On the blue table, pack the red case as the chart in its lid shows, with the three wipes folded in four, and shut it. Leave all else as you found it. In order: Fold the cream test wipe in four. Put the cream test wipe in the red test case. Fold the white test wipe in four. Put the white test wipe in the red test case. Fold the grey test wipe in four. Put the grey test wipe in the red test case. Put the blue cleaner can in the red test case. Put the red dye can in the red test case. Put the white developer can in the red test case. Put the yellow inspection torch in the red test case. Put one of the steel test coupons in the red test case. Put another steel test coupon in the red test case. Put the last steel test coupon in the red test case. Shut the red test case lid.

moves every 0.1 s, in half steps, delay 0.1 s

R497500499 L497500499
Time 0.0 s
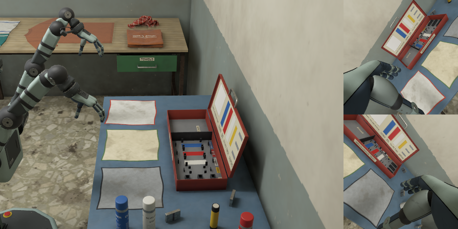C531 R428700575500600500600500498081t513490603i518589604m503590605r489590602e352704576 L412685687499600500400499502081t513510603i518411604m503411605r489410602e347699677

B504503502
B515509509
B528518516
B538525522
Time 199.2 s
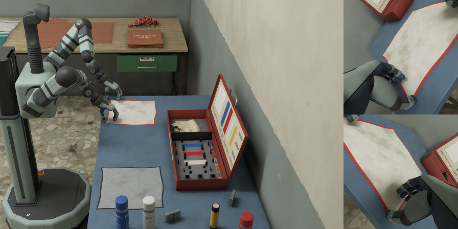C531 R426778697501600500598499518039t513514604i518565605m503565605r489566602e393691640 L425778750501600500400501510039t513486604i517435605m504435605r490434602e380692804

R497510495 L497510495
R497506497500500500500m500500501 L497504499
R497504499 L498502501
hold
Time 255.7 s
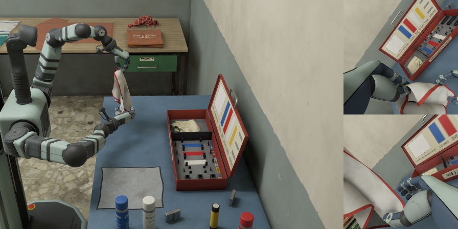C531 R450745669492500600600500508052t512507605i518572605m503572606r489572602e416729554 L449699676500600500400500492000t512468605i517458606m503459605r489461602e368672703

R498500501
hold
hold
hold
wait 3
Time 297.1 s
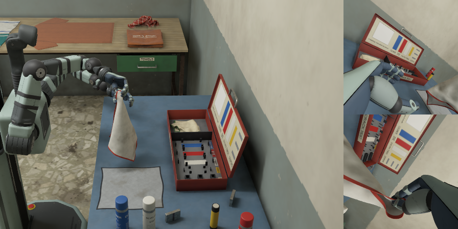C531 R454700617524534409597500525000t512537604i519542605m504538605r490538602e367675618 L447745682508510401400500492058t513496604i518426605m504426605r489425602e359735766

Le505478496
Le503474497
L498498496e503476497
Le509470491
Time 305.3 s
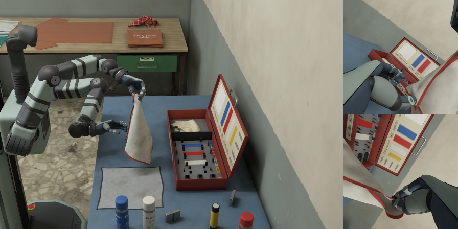C531 R472700612523538410597500525000t512537604i519542605m504538605r490538602e382680617 L452746623586500449449500414040t513487604i518434605m504435605r490434602e416729692

L502500477
L504500476
L507500477
L510500480
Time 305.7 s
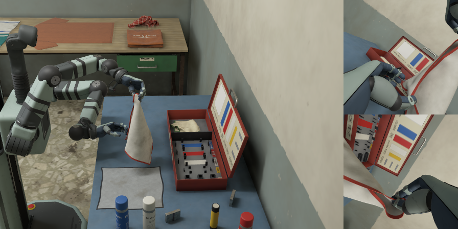C531 R472700612523538410597500525000t512537604i519542605m504538605r490538602e382680617 L453746618586500449449500414040t513487604i518434605m504435605r490434602e416731688

L514500487
L512500492
L514500496
L518500501
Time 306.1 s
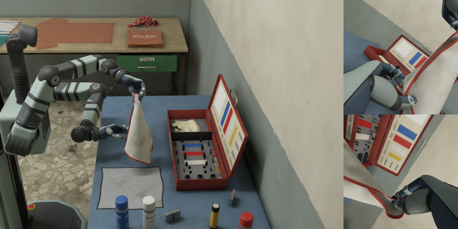C531 R472700612523538410597500525000t512537604i519542605m504538605r490538602e382680617 L456747615586500449449500414040t513487604i518434605m504435605r490434602e416733686

L521500502
L521498502
L519498502
L517498503
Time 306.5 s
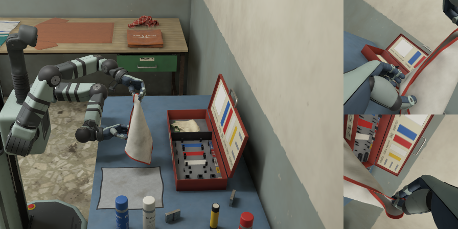C531 R472700612523538410597500525000t512537604i519542605m504538605r490538602e382680617 L461747615586500449449500414040t513487604i518434605m504435605r490434602e416735687

L510500502
hold
hold
hold
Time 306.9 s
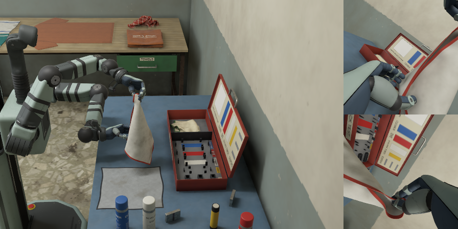C531 R472700612523538410597500525000t512537604i519542605m504538605r490538602e382680617 L463747615586500449449500414040t513487604i518434605m504435605r490434602e416735688

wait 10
Lt500498500i500502500m500502500r500502500
Lt500495500i500505500m500505500r500505500
hold
Lt500496500i500505500m500505500r500505500
Lt500496500i500505500m500505500r500505500
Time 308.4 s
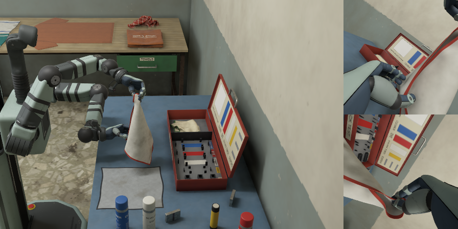C531 R472700612523538410597500525000t512537604i519542605m504538605r490538602e382680617 L463747615586500449449500414032t513483604i518439605m504439605r490438602e416735688

Li500505500
Lt500496500i500505500m500505500r500504500
Lt500496500i500505500m500505500r500504500
Lt500496500i500505500r500504500
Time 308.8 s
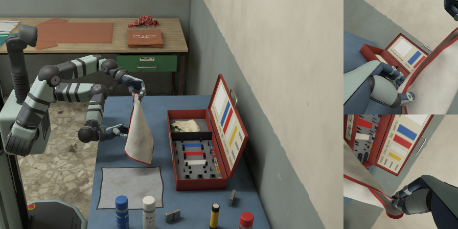C531 R472700612523538410597500525000t512537604i519542605m504538605r490538602e382680617 L463747615586500449449500414022t513479604i518445605m504444605r490443602e416735688

Lt500496500i500505500m500505500r500504500
Lt500496500i500505500m500505500r500504500
Lt500496500i500505500m500505500r500504500
Lt500496500i500506500m500505500r500505500
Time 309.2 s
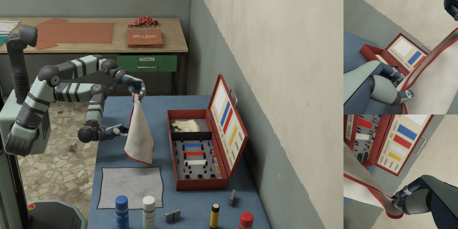C531 R472700612523538410597500525000t512537604i519542605m504538605r490538602e382680617 L463747615586500449449500414012t513475604i518450606m504450605r490448602e416735688

Lt500496500i500506500m500505500r500505500
Lt499495500i500506500m500505500r500505500
Lt499495500i500506499m500505500r500505500
Lt500495500i500506498m500505500r500505500
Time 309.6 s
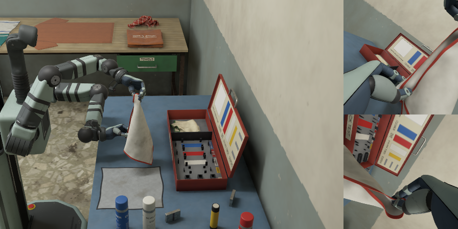C531 R472700612523538410597500525000t512537604i519542605m504538605r490538602e382680617 L463747615586500449449500414001t513470605i518456606m504456605r490454602e416735688

Lt500495500m500505500r500505500
Lt500494500m500504500r500505500
Lt500492499r500504500
Lt501489496i499505498m500503498
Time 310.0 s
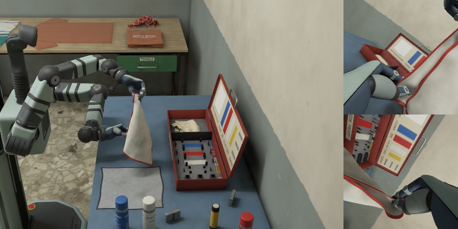C531 R472700612523538410597500525000t512537604i519542605m504538605r490538602e382680617 L463747615586500449449500414000t512469606i518458605m504460606r489460602e416735688

Lt503480492i498511496m500507496
Lt504472487i498516493m501509495
hold
hold
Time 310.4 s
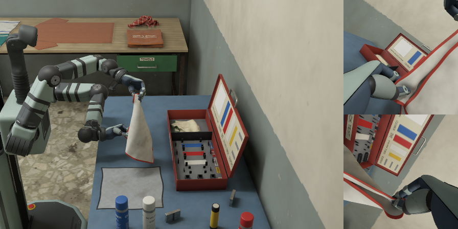C531 R472700612523538410597500525000t512537604i519542605m504538605r490538602e382680617 L463747615586500449449500414000t510467605i517458605m502461605r489462602e416735688

hold
hold
Lt505473487
hold
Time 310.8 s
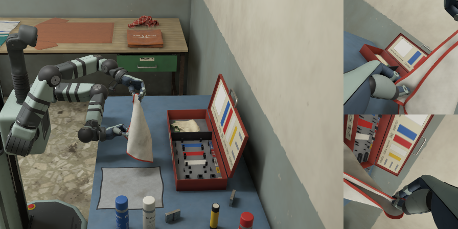C531 R472700612523538410597500525000t512537604i519542605m504538605r490538602e382680617 L463747615586500449449500414000t510467605i517458605m502461606r489462602e416735688

hold
Li499516493
hold
hold
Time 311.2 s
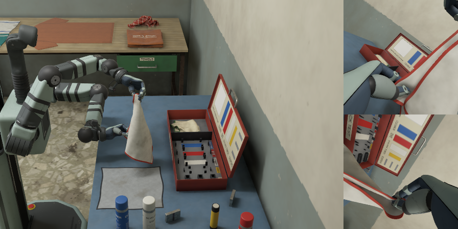C531 R472700612523538410597500525000t513537604i519542605m504538605r490538602e382680617 L463747615586500449449500414000t510466605i517459605m502461606r489462602e416735688

hold
hold
hold
hold
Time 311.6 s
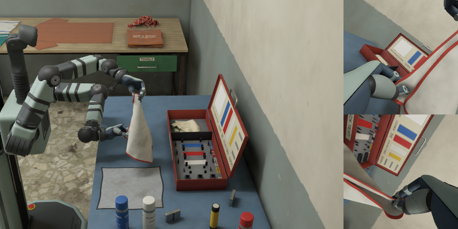C531 R472700612523538410597500525000t513537604i519542605m504538605r490538602e382680617 L463747615586500449449500414000t510466605i518459605m502461606r489462602e416735688

hold
hold
hold
hold
hold
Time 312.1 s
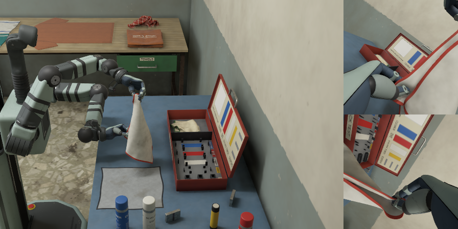C531 R472700612523538410597500525000t513537604i519542605m504538605r490538602e382680617 L463747615586500449449500414000t510466605i518459605m502461606r489462602e416735688

hold
hold
hold
hold
hold
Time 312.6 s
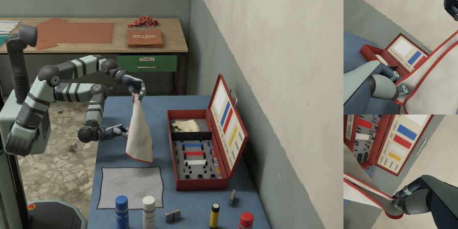C531 R472700612523538410597500525000t513537604i519542605m504538605r490538602e382680617 L463747615586500449449500414000t510466605i518459605m502461606r489462602e416735688

hold
hold
hold
hold
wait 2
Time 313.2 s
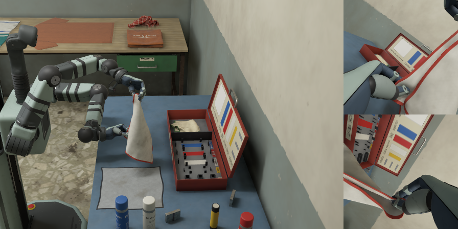C531 R472700612523538410597500525000t513537604i519542605m504538605r490538602e382680617 L463747615586500449449500414000t510466605i518459605m502461606r489462602e416735688

hold
hold
hold
hold
hold
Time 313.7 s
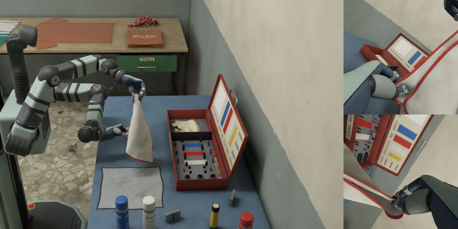C531 R472700612523538410597500525000t513537604i519542605m504538605r490538602e382680617 L463747615586500449449500414000t510466605i518459605m502461606r489462602e416735688

hold
hold
hold
hold
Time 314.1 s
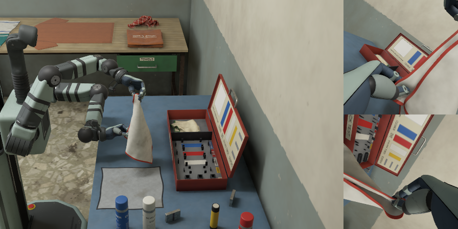C531 R472700612523538410597500525000t513537604i519542605m504538605r490538602e382680617 L463747615586500449449500414000t510466605i518459605m502461606r489462602e416735688

hold
hold
hold
hold
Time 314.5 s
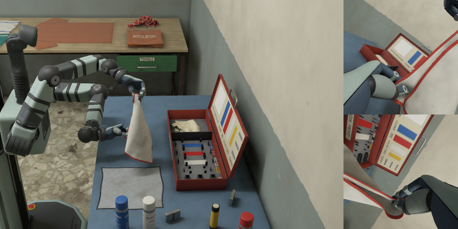C531 R472700612523538410597500525000t513537604i519542605m504538605r490538602e382680617 L463747615586500449449500414000t510466605i518459605m502461606r489462602e416735688

hold
hold
hold
hold
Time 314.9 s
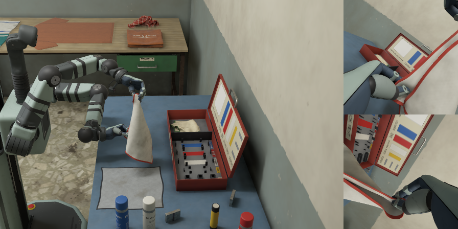C531 R472700612523538410597500525000t513537604i519542605m504538605r490538602e382680617 L463747615586500449449500414000t510466605i518459605m502461606r489462602e416735688

hold
hold
hold
hold
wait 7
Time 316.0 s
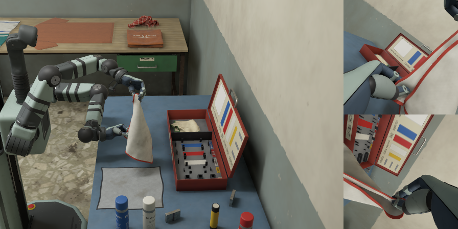C531 R472700612523538410597500525000t513537604i519542605m504538605r490538602e382680617 L463747615586500449449500414000t510466605i518459605m502461606r489462602e416735688

hold
hold
hold
hold
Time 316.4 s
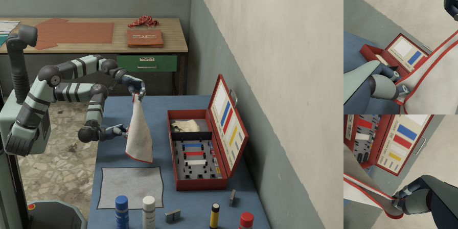C531 R472700612523538410597500525000t513537604i519542605m504538605r490538602e382680617 L463747615586500449449500414000t510466605i518459605m502461606r489462602e416735688

hold
hold
hold
hold
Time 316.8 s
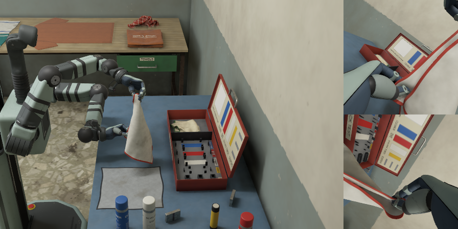C531 R472700612523538410597500525000t513537604i519542605m504538605r490538602e382680617 L463747615586500449449500414000t510466605i518459605m502461606r489462602e416735688

hold
hold
hold
hold
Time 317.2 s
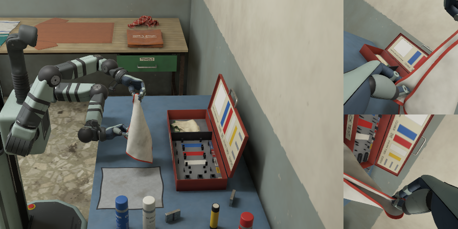C531 R472700612523538410597500525000t513537604i519542605m504538605r490538602e382680617 L463747615586500449449500414000t510466605i518459605m502461606r489462602e416735688

hold
hold
hold
hold
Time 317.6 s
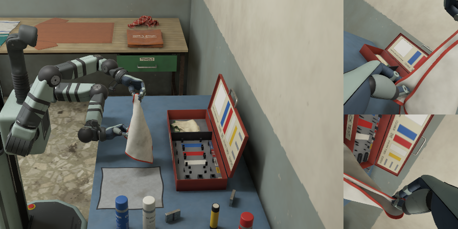C531 R472700612523538410597500525000t513537604i519542605m504538605r490538602e382680617 L463747615586500449449500414000t510466605i518459605m502461606r489462602e416735688

hold
hold
hold
hold
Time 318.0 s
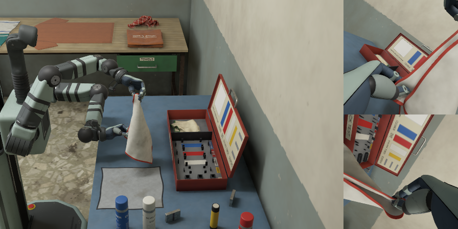C531 R472700612523538410597500525000t513537604i519542605m504538605r490538602e382680617 L463747615586500449449500414000t510466605i518459605m502461606r489462602e416735688

Le500508504
L497498499e502522510
Le505528511
Le502528510
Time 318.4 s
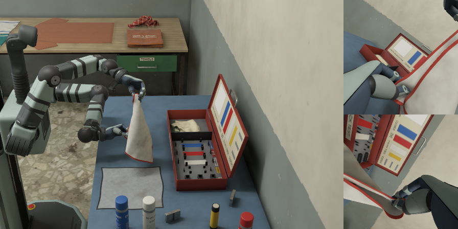C531 R472700612523538410597500525000t513537604i519542605m504538605r490538602e382680617 L463747615586500449449500414000t510466605i518459605m502461606r489462602e417737689

Re506502499 Le501528506
Le499528503
L498500501e500528500
Le499524498
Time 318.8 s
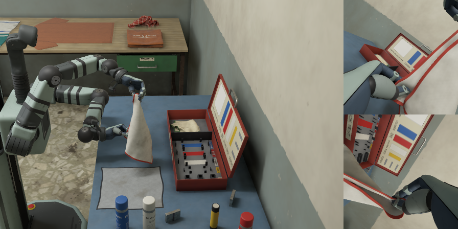C531 R472700612523538410597500525000t513537604i519542605m504538605r490538602e383680616 L463747615586500449449500414000t510466605i518459605m502461606r489462602e417743690

Le497524495
Le498528490
Le496528486
Le494528483
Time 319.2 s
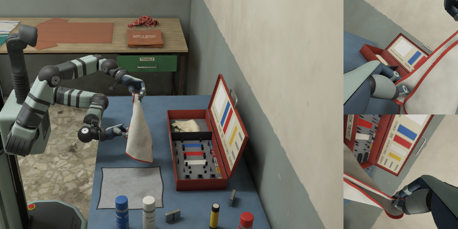C531 R472700612523538410597500525000t513537604i519542605m504538605r490538602e383680616 L463747615586500449449500414000t510466605i518459605m502461606r489462602e416749689

Le493526481
Le493526479
R496498500502500499500 L498498505500502500500e495522489
R496498502504500500500 L499496516503506501500
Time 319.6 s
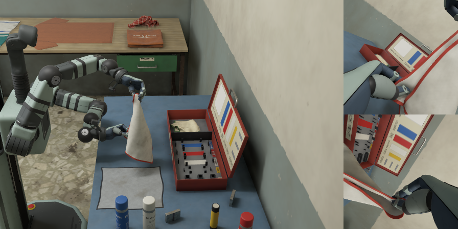C531 R472700612523538410597500525000t513537604i519542605m504538605r490538602e383680616 L463747615586500449449500414000t510466605i518459605m502461606r489462602e415755684

R497498503507500501500 L496492524504512505500
R497498503510502502500 L496490529504514505500
R495498504510502502500 L495490531506516504500
R495498503510500502500 L495490531506516504500
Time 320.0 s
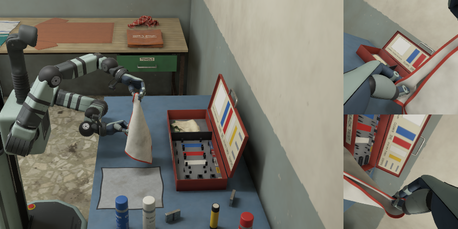C531 R472700613522544413597500524000t513537604i519542605m504538605r490538602e383680616 L463746620581504441441501419000t510466605i518459605m502461606r489462602e415758690

R495498503512500501500 L495490531505516506500
R492498502512502503500 L495488533505518506500
R493498503512502503500 L494488536507520506500
R494498505512502503500 L494486536507520506500
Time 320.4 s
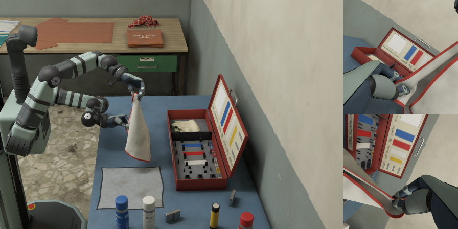C531 R471700614520552417597500524000t513537604i519542605m504538606r490538602e383679615 L462744627572510431431501428000t510466605i518459605m502461606r489462602e414760702

R493498503514502502500e497500503 L494486536505520506500e492494550
R493500503514502502500e495498503 L493484536505522506500e491482557
R490500502514502502500e499498498 L491482537508522507500e488466569
R491500504517500503500 L492480539512522508500e485452573
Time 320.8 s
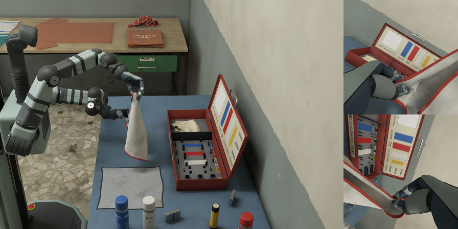C531 R470701615518560422598499522000t513537604i519542605m504538606r490538602e382679615 L461741635559517421420500440000t510466605i518459605m502461606r489462602e412759714

R491500504522500505500 L492480539515520509500e483444572
R488500503525500506500 L490480540519520509500e476442566
R486504504528498507500 L488478541524520509500e471440562
R485506505529498506500e495486469 L488476541524518509500e469442556
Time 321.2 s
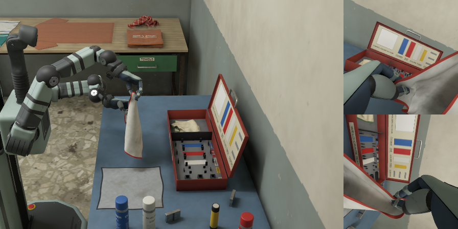C531 R468702617515573434597500522000t513537604i519542605m504538606r490538602e382678611 L459738644545531416412502453000t510465605i518459605m502461606r489462602e408748729

R484506503529500506500e492484468 L486476542524518509500e466446551
R484508503529498506500 L486476542525520511500e464448545
R485510505529498506500 L488474541525520511500e466450536
R484510503530498508500 L487476535524520509500e469454528
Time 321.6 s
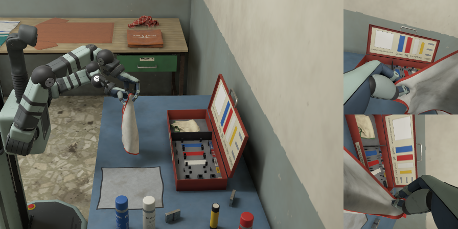C531 R465704619512587452597499524000t512537604i519542605m504538606r490538602e380674603 L456733654530549418406503467000t510465604i518459605m502461606r489462602e400735740

R484510503530498508500 L488476532524520509500e472452520
R484510503529498506500 L488476527527520510500e479450507
R483508501525498506500 L489476523526518508500e484450499
R485506500518500505500 L491478518529514504500e486446493
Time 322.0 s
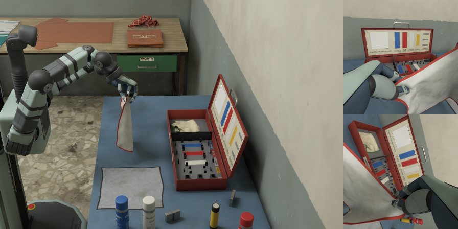C531 R462707621508596472597499525000t512537604i519541605m504539606r490538602e381673591 L453729662514565425402501482000t510465604i518459605m502461606r489462602e394724745

R486508502512500503500 L490478516529510502500e485442487
R486508502510498502500 L489478514529510500500e485444483
R486506502510498502500 L491478513530510499500e486446480
R486506502508498503500 L491480513530508499500e485446478
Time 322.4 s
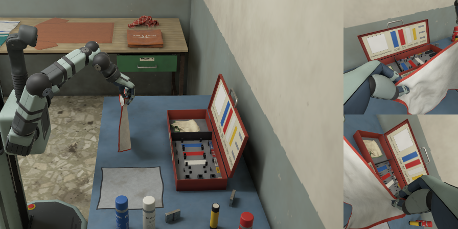C531 R459709622506598481597499526000t512537604i519541605m504539606r490538602e381673584 L451725666508580440400503491000t510465604i518459605m502461606r489462602e391712743

R486508502508500503500 L491482513529508500500e485448476
R487506501510500502500 L492482512527508501500e484452474
R487506501508498503500 L492482510527508501500e483452473
R487506500508498503500 L493484508527508501500e482454471
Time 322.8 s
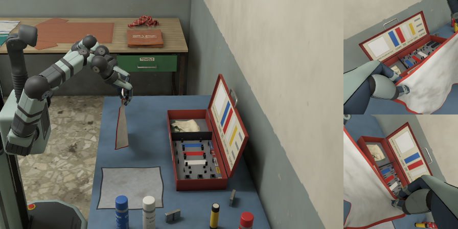C531 R456710624504599488596500527000t512537604i519541605m504539606r490538602e381674580 L450721669504591459400503498000t510465604i518459605m502461606r489462602e387700738

R488504499507500501500e510508478 L492484506524508500500e482458471
R488504499507500501500 L492486506524508500500e481460469
R488504499507500501500 L494486505524508500500e480462467
R490506498507500501500 L493486503522508501500e482464466
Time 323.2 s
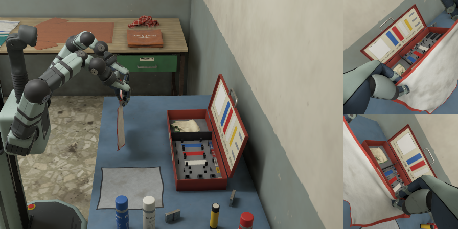C531 R454712624502600493596500527000t512537604i519542605m504539606r490538602e382675575 L449718671502597476400503505000t510465604i518459605m502461606r489462602e382690731

R491504495505498502500 L494488501521506502500e482468466
R491504495505498502500 L496490500520506500500e482470466
R490504498505500502500 L496490502520506500500e483474468
R490504498505500502500 L494490501518506501500e486478469
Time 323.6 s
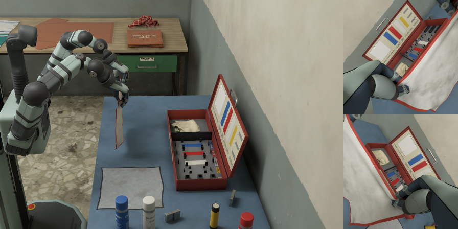C531 R452713625501600498596499528000t512537604i519541605m504539606r490538602e382676571 L448715672500600492401501511000t510465604i518459605m502461606r489462602e378683724

R494504496 L496492500513504500500e489484476
L498496501506502499500
L499500503
R499500498500500500500
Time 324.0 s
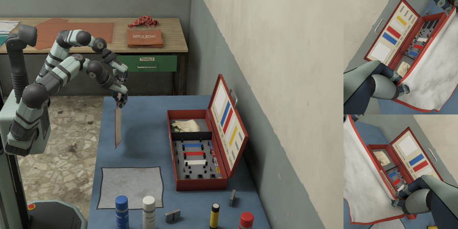C531 R451713625501600500596499528000t512537604i519541605m504539606r490538602e383676569 L447714672500600500401500513000t510465604i518459605m502461606r489462602e375679719

hold
hold
hold
hold
